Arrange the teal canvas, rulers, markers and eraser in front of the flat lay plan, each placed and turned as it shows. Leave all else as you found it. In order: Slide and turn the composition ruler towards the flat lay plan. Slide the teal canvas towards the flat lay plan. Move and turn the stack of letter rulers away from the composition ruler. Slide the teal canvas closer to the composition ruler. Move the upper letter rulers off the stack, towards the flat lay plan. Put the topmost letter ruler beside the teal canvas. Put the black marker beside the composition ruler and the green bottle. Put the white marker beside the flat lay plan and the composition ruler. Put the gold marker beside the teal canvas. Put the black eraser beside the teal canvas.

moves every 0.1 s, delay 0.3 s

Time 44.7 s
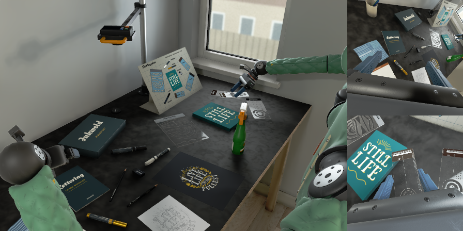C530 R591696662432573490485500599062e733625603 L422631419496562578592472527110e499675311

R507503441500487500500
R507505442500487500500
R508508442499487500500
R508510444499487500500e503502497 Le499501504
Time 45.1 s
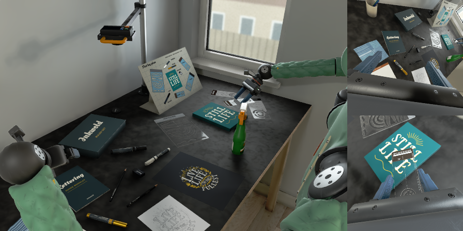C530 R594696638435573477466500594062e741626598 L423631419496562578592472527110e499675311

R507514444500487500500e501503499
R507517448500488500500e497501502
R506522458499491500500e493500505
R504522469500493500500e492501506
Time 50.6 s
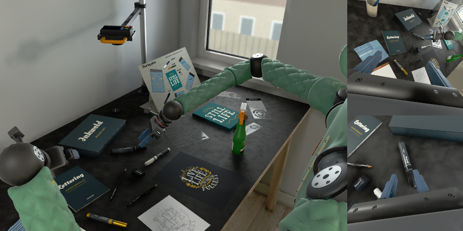C530 R465703546432573489484500599040e609631612 L422631418496562579592472527110e500675310

hold
hold
R490505501500497500500
R479512502500494500500
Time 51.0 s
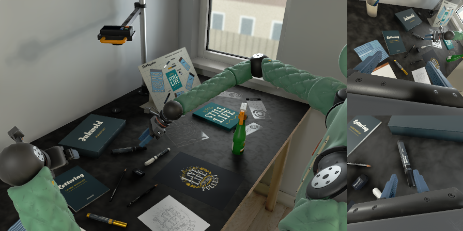C530 R465703547432573489484500599040e610632613 L422631419496562579592472527110e500675310

R479517502500494500500e474504488
R486518502500496500500e479504490
R494512502500498500500e487508493
R499508501e491507495
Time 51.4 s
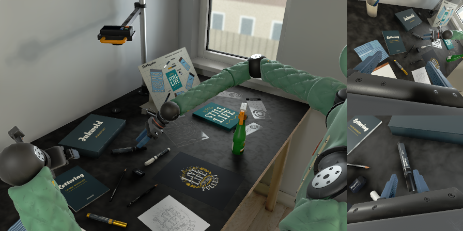C530 R460706547433573487480500598040e606632611 L422631418496562579592472527110e500675310

R501504500
R502503499
R501500500
hold
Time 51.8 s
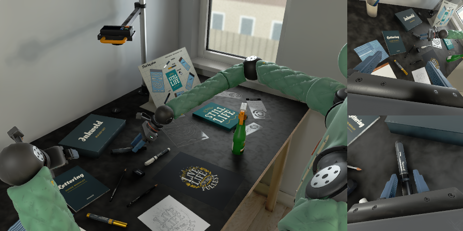C530 R456712548434573484476500597040e602633609 L422631419496562579592472527110e500674310

hold
hold
R502499500500500500475
hold
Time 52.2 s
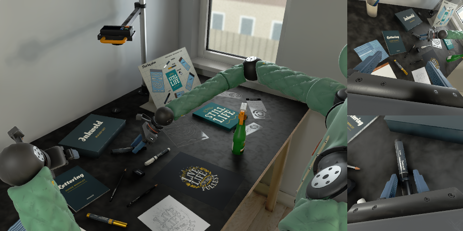C530 R456713548434573484476500597040e602634609 L422631419496562579592472527110e500675310

hold
hold
hold
R501498500500500501494
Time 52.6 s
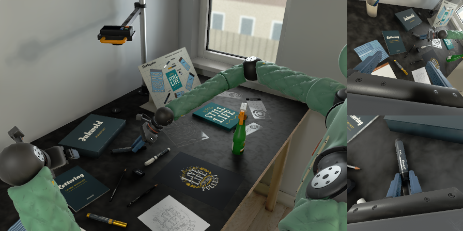C530 R456713548434573484476500597021e602634609 L422631419496562579592472527110e500675310

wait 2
R503489499500499500492
R506479498500497500500
R519471493500492500500
R534470487500486500500e518480509
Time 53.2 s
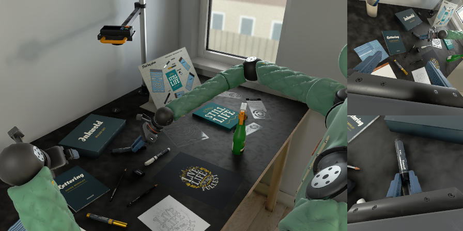C530 R456713548434573484476500597021e602634609 L422631419496562579592472527110e500675310

R546472487500483500500e527481512
R552477489499482500500e532487513
R556485495499483499500
R557489501500484499500
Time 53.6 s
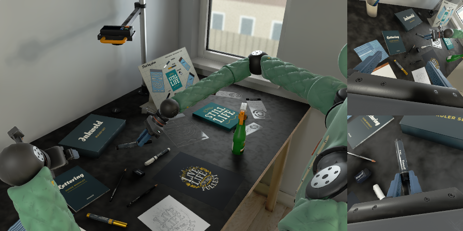C530 R465702544436573475463499593021e608628612 L422631419496562579592472527110e500674310

R557493506500485500500
R558496510499486500500
R557499513499487500500e547509508
R557500516500487500500
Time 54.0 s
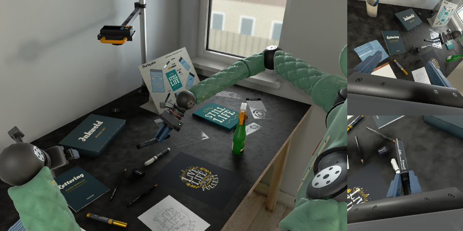C530 R488696543444573461442499581021e626623618 L422631419496562579592472527110e500675310

R556502518500487500500
R556505519500486499500
R556506521499485499500
R555507521499484500500
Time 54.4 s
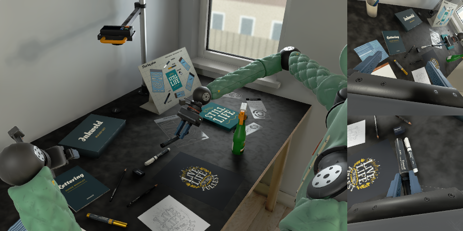C530 R511696549452573451428499569021e649626623 L422631419496562579592472527110e500675310

R554509522500483500500e535505497
R553512522500482500500e532502497
R552514522500481499500
R551516521500481499500
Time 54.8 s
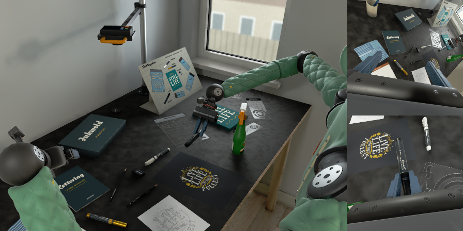C530 R534699557464573442415499552021e671630623 L422631419496562579592472527110e500675310

R543518518500483499500
R534521514500487500500
R520518508500492500500
R509514503
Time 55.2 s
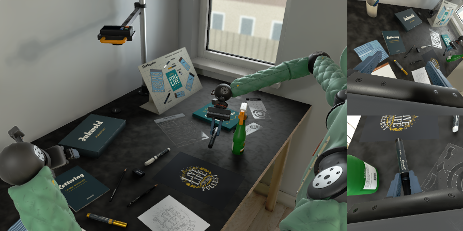C530 R555705566481573435404500528021e685631621 L422631419496562579592472527110e499675310

R502509500
R501505499
hold
R501500500
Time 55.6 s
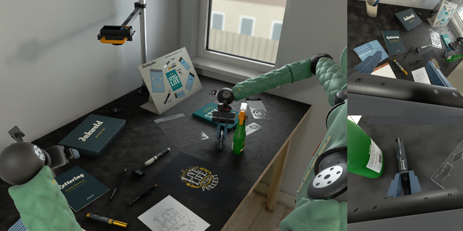C530 R562712569487573433402500519021e689633620 L422631419496562578592472527110e499675310

R501499500
hold
hold
hold
R500499499
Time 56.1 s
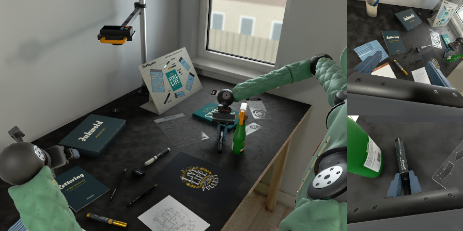C530 R562713569487573433402500519021e689633620 L422631419496562578592472527110e499675310

hold
R500499499500499500500
hold
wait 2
R501498499500500500512
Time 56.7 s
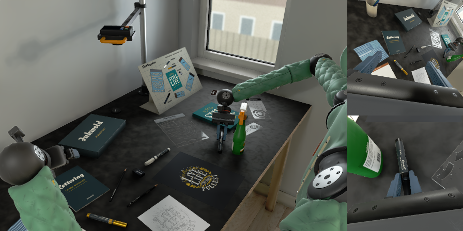C530 R562713569488573433402500518021e688633620 L422631419496562578592472527110e499675310

hold
hold
R501499500
hold
hold
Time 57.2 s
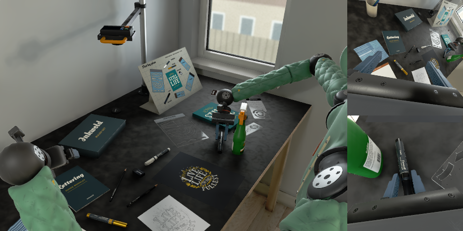C530 R562713569488573433402500518033e688633620 L422631419496562578592472527110e499675310

hold
R498487499501501500500
R493475499503502500500
R479470497506504499500e480491504
R464473494509507498500e464491506
R453479489511509497500e451492507
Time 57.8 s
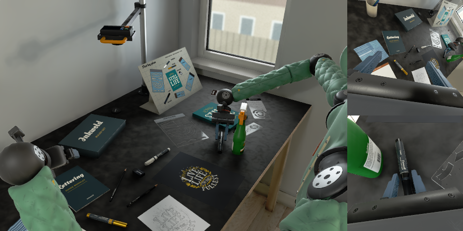C530 R561712569487573433402500519033e688633620 L422631419496562578592472527110e499675310

R452487485511511497500e447493506 Le497503505
R452491480510512497500e442494504
R454494478509511497500e442494502
R455495477508510497500e437491499
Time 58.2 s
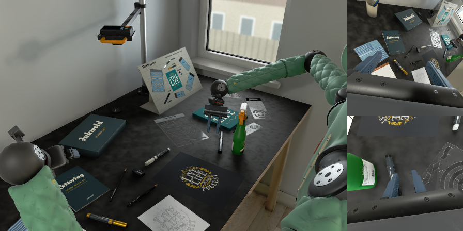C530 R548701567484581444404500527033e678629622 L422631419496562578592472527110e500674310

R455497475508510497500
R456499474507510497500
R456500474506510497500
R456501473506510496500e432493486
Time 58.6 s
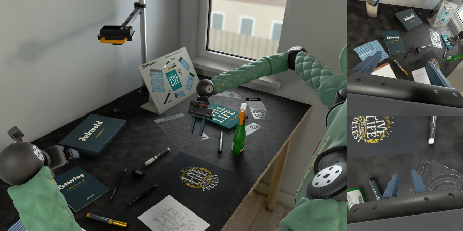C530 R527699558481589458409500543033e655625623 L422631419496562578592472527110e500674310

R458502474506508497500e435492483
R457502474506508497500e435493480
R458503475505508497500e437498477
R462503476504506497500e442498476
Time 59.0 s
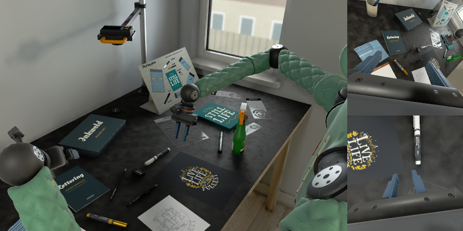C530 R508700547481593470417501555033e630622619 L422631419496562578592472527110e500675310

R469508480504505498500
R477505486503504499500
R485505491
R494503496500501500500
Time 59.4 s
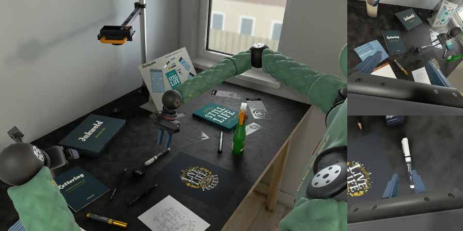C530 R490702536483596479423501564033e605619611 L422632419496562578592472527110e500675310

hold
hold
hold
hold
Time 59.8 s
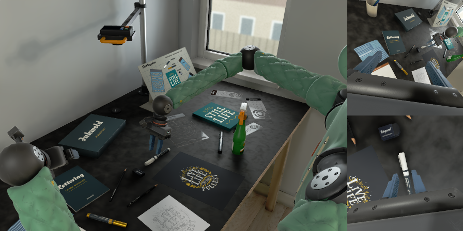C530 R482704531484597482425500567033e596619606 L422631419496562579592472527110e499675310

hold
R502499501
hold
hold
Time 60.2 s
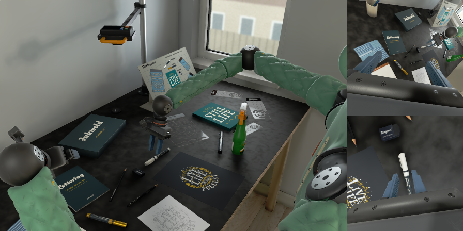C530 R482704531484597482425500567033e596619606 L422631418496562579592472527110e499675310

hold
hold
R498509497500499500500
R494518494500498500500
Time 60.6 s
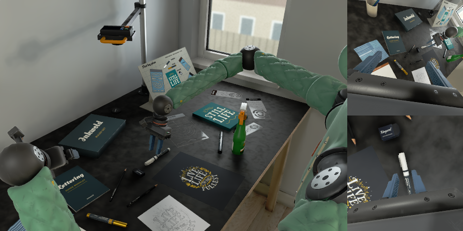C530 R482704531484597482425500567033e596619606 L422631419496562579592472527110e499675310

R494520494
R497515497500499500500
R500510499
R502506500
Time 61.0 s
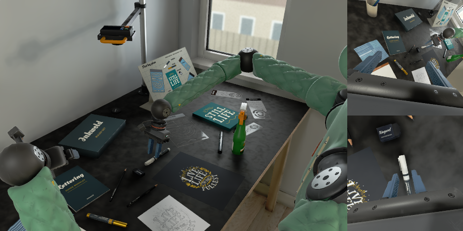C530 R480709529484597481424500565033e594622605 L422631419496562579592472527110e499675310

R502503500
R501502500
hold
hold
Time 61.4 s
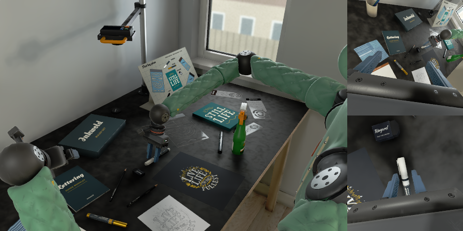C530 R480714529485597481424500565033e592625604 L422631419496562579592472527110e499675310

hold
hold
hold
R502498501500500500477
hold
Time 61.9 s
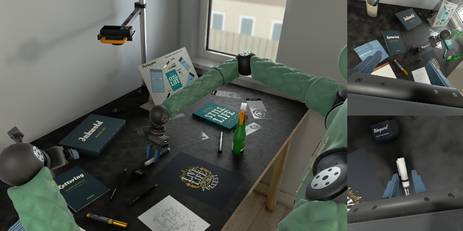C530 R479715529484597481424500565033e592625604 L422631419496562579592472527110e499675310

hold
hold
hold
hold
hold
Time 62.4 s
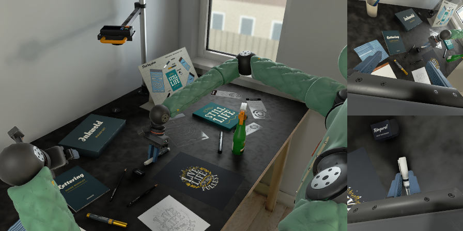C530 R480715529485597481424500565018e592625604 L422631419496562579592472527110e499675310

hold
R502489501
R503479506e500492500
R509474521500498500500e511488506
R515474537500497500500
R519478548500497500500
R519480551500496500500
